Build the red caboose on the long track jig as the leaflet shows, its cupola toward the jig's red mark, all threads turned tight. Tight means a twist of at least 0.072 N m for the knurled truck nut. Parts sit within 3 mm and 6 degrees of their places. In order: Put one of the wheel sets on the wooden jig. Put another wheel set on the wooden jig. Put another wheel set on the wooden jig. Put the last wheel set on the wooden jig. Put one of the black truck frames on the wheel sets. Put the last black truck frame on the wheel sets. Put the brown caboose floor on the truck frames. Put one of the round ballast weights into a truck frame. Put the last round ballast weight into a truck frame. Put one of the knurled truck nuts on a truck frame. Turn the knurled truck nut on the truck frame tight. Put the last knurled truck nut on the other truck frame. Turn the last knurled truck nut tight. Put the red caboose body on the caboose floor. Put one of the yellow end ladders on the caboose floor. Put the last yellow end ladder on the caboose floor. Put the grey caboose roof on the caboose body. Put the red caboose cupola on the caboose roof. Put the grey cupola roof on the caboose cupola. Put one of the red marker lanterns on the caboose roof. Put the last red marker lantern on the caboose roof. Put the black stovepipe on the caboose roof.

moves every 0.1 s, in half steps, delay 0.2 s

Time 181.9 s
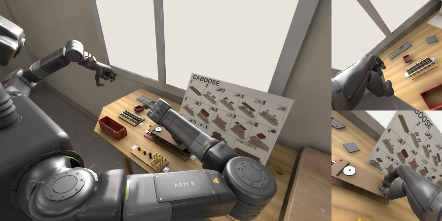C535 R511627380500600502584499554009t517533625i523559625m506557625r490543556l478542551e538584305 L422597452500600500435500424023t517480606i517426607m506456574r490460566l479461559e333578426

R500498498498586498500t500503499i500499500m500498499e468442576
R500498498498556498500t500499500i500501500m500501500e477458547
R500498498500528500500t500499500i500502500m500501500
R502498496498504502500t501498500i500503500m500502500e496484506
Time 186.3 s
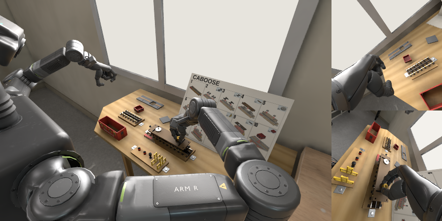C535 R511628381501600500455500589009t516534624i524557625m506559625r490540558l479540553e541573284 L422597452500600500435500424023t517480606i517426607m506456574r490460566l479461559e333578426

R500498498498580500500r499501499l500501499
R500498498500584500500
R500498500500590500500
R500498500502602500500t500515495m500491496r500502499e494498568
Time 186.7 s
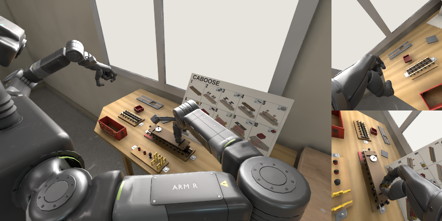C535 R511628381500600499509501600009t516534624i524557625m506559625r490541557l478541551e541569286 L422597452500600500435500424023t517480606i517426607m506456574r490460566l479461559e333579426

R500498500502610500500
R502498500500616500500
R500500498500618500500e469502614
R500500498498620500500e459478615
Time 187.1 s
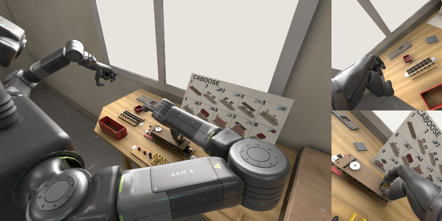C535 R511628381500600500565500576009t516534624i524557625m506559625r490542556l478542551e540569296 L422597452500600500435500424023t517480606i517426607m506456574r490460566l479461559e334579426

R500500498498608500500t500509497i499496499m500495498e456450597
R500498498498582500500t500502500i500499500m500499500e460448571
R500496496500552500500t500499500i500501500m500501500e470456542
R500498496500526500500t500499500i500502500m500501500
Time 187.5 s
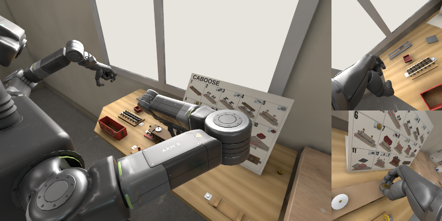C535 R511628381500600500600500505009t516534624i524557625m506559625r490543556l478542551e533565318 L422597452500600500435500424023t517480606i517426607m506456574r490460566l479461559e334579426

R500498496500502500500t500498500i500502500m500502500
R500500496500480500500t500498500i500503500m500502500e503486490
R502498498500454500500t500497500i500503500m500503500
R502496498500420500500t500499500e526480440
